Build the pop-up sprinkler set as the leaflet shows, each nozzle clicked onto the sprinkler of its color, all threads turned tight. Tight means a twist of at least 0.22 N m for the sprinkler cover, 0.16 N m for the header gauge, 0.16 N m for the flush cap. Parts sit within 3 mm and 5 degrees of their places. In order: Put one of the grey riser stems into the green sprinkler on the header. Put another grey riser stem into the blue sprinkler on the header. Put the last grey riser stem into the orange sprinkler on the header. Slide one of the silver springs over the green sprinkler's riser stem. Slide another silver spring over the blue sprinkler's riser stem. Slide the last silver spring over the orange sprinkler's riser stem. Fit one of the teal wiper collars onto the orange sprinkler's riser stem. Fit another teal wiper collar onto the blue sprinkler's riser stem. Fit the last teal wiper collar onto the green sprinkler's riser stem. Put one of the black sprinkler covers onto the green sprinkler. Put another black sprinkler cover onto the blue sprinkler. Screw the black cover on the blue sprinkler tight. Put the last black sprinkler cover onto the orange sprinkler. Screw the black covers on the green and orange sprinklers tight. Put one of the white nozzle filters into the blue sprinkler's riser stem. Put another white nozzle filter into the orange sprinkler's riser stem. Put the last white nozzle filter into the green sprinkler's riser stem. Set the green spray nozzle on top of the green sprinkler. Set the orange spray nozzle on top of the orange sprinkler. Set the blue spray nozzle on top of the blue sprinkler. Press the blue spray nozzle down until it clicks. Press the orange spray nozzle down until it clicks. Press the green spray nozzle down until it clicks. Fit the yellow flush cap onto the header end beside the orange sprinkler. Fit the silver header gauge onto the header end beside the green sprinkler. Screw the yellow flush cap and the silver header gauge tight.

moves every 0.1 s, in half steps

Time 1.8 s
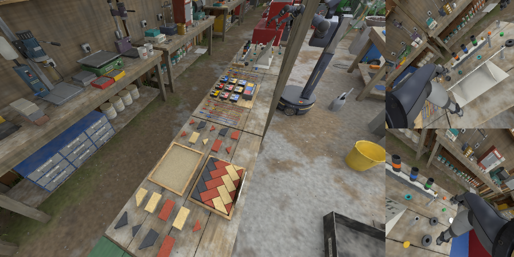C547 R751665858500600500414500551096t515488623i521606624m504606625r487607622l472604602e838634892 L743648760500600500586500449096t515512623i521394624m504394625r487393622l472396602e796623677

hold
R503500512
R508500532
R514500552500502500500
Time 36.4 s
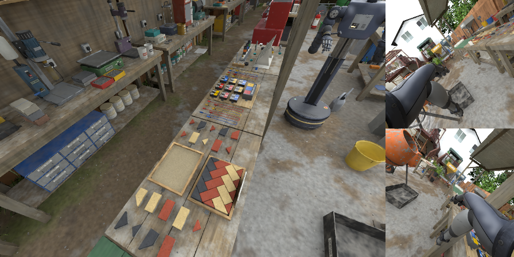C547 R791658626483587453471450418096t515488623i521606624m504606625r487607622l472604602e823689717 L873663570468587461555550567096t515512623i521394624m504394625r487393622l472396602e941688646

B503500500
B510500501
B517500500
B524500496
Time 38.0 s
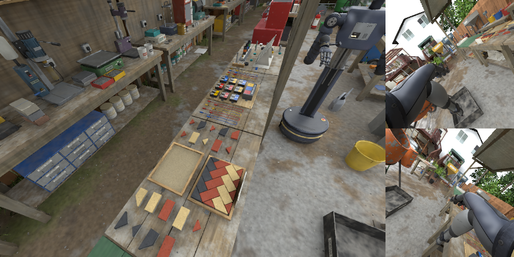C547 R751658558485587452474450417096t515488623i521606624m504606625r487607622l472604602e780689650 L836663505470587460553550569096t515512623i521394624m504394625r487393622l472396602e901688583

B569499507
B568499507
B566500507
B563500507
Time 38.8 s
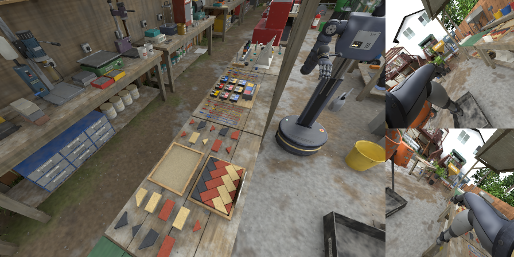C547 R725658509486587452476450417096t515488623i521606624m504606625r487607622l472604602e751689601 L810663457471587460551550570096t515512623i521394624m504394625r487393622l472396602e874688538

B537500504
B530500502
B523500502
B516500501
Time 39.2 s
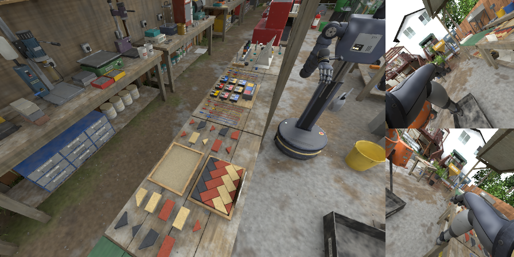C547 R718658496487587452477450416096t515488623i521606624m504606625r487607622l472604602e744689589 L805663445471587459550550571096t515512623i521394624m504394625r487393622l472396602e867688527

B509500501
B504499500
B505499499
B510499499
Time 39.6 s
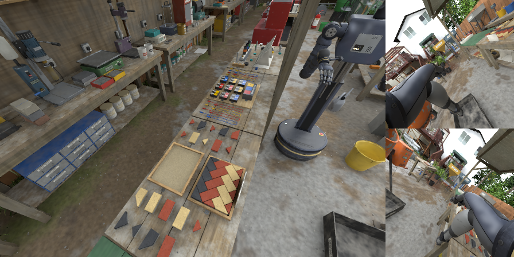C547 R717657494487587452477450417096t515488623i521606624m504606625r487607622l472604602e743689586 L804663443471587459550550571096t515512623i521394624m504394625r487393622l472396602e866688524

B516499500
B522500501
B528500502
B534500502
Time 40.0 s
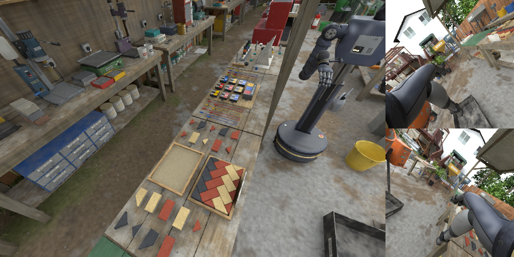C547 R712658486487587452477450417096t515488623i521606624m504606625r487607622l472604602e738689578 L798663435471587459550550571096t515512623i521394624m504394625r487393622l472396602e861688516

B539500501
B543500502
B548500502
B552500501
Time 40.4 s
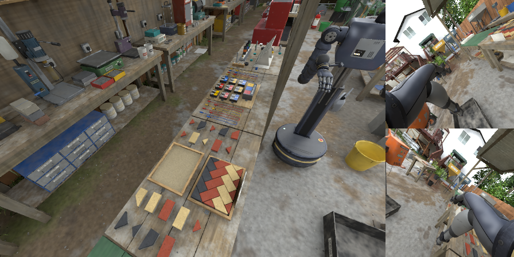C547 R703657469487586452477450417096t515488623i521606624m504606625r487607622l472604602e728689562 L789663419471587459550550571096t515512623i521394624m504394625r487393622l472396602e851688500

B556500501
B560500501
B563500501
B566500500
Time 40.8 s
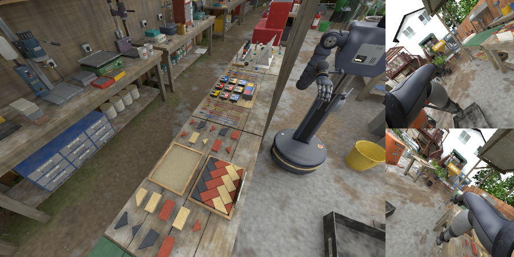C547 R690657447487587452477450417096t515488623i521606624m504606625r487607622l472604602e715689539 L776663396471587459550550571096t515512623i521394624m504394625r487393622l472396602e838688478

B568500500
B570500500
B571500501
B572500501
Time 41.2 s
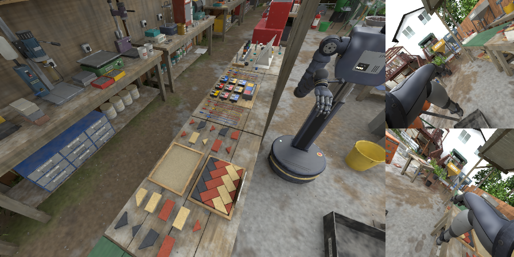C547 R674658420487587452477450416096t515488623i521606624m504606625r487607622l472604602e700689512 L761663369471587459550550571096t515512623i521394624m504394625r487393622l472396602e823688451

B572500500
B572500500
B572500500
B571500501
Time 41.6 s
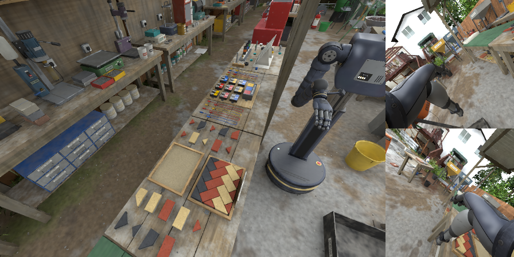C547 R658658392487587452477450416096t515488623i521606624m504606625r487607622l472604602e683689484 L745663342471587459550550571096t515512623i521394624m504394625r487393622l472396602e807688423

B569500501
B567500500
B565500500
B563500500
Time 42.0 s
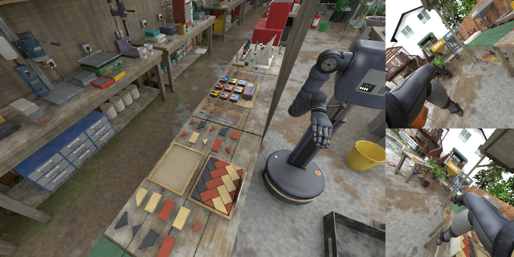C547 R643658366487587452477450416096t515488623i521606624m504606625r487607622l472604602e668689458 L730663315471587459550550571096t515512623i521394624m504394625r487393622l472396602e792688397

B559500500
B555500500
B551500501
B547500501
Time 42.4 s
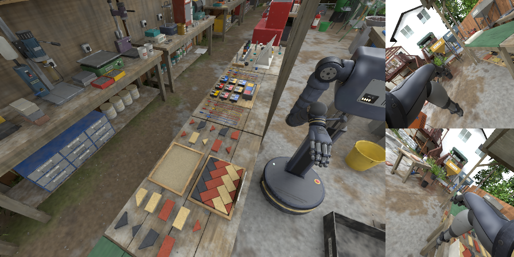C547 R630658344487587452477450416096t515488623i521606624m504606625r487607622l472604602e656689437 L717663294472587459550550571096t515512623i521394624m504394625r487393622l472396602e779688376

B542500500
B537500500
B532500500
B527500500
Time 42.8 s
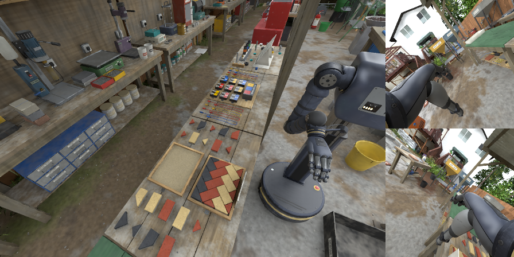C547 R622658329487587452478450416096t515488623i521606624m504606625r487607622l472604602e647689422 L709663279472587459550550571096t515512623i521394624m504394625r487393622l472396602e771688361

B521500500
B515500500
B509500500
hold
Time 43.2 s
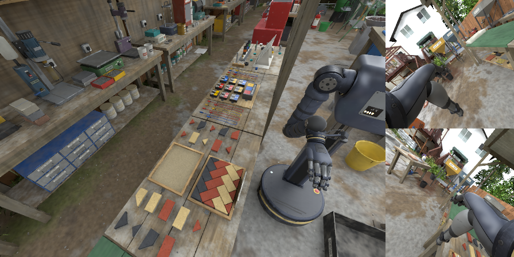C547 R619658323487587452478450416096t515488623i521606624m504606625r487607622l472604602e644689416 L705663273472587459549550571096t515512623i521394624m504394625r487393622l472396602e767688355

B503500499
B508500498
B514500499
B520500500
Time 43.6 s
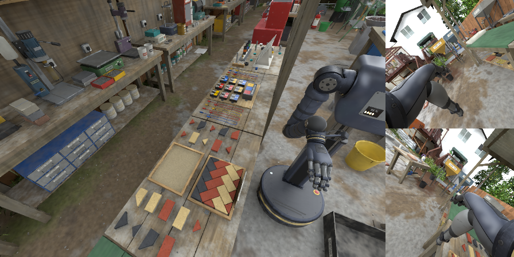C547 R618657321487586451478450417096t515488623i521606624m504606625r487607622l472604602e642689413 L704662271471586459549550571096t515512623i521394624m504394625r487393622l472396602e766688352

B526500500
B532500501
B537500501
B542500501
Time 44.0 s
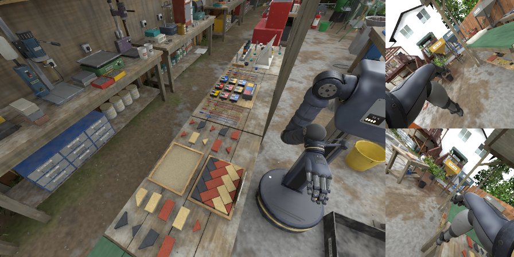C547 R610657309487586452478450416096t515488623i521606624m504606625r487607622l472604602e635689401 L697663259471587459550550571096t515512623i521394624m504394625r487393622l472396602e759688340

B546500501
B551500501
B555500500
B558500500
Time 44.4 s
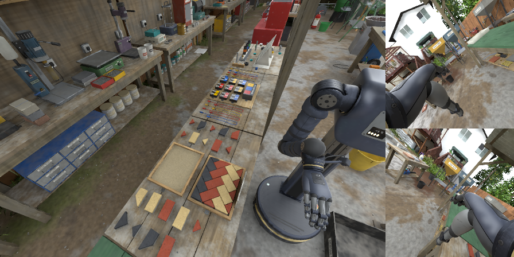C547 R599657289487587452478450416096t515488623i521606624m504606625r487607622l472604602e624689382 L686663239472587459549550571096t515512623i521394624m504394625r487393622l472396602e748688321

B561500500
B565500501
B568500501
B569500500
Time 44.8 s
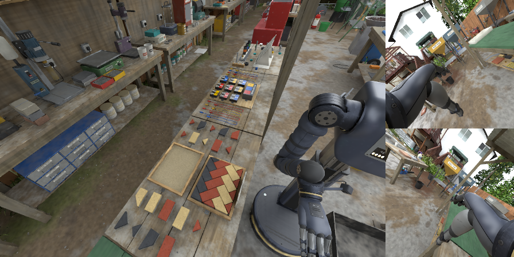C547 R585657265487587452478450416096t515488623i521606624m504606625r487607622l472604602e610689357 L672663215472587459549550571096t515512623i521394624m504394625r487393622l472396602e733688297

B571500500
B572500500
B572500500
B572500500
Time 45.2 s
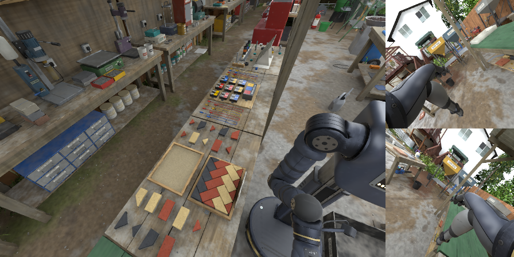C547 R569658237487587452478450416096t515488623i521606624m504606625r487607622l472604602e594689330 L656663187472587459549550571096t515512623i521394624m504394625r487393622l472396602e718688269

B572500501
B571500501
B570500500
B568500500
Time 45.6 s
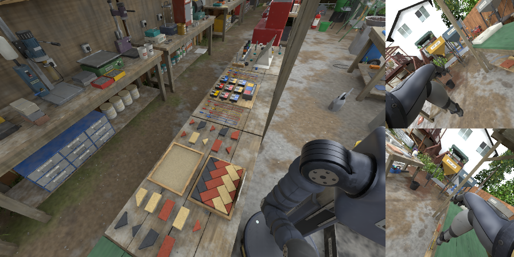C547 R554658209487587452478450416096t515488623i521606624m504606625r487607622l472604602e578689302 L640663160472587459549550571096t515512623i521394624m504394625r487393622l472396602e702688242

B566500500
B563500500
B560500500
B556500501
